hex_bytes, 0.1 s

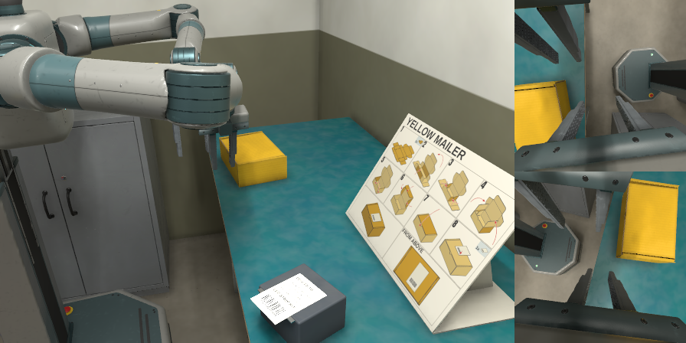R -117 493 1081, -8 97 25, 96 0 29, 38. L -210 487 1171, -2 100 -1, -94 -2 -35, 74. Base. Camera 612, -2 44 90, 100 5 0

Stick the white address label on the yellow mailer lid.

800800800800800800B378008008008008008006C175D79D811
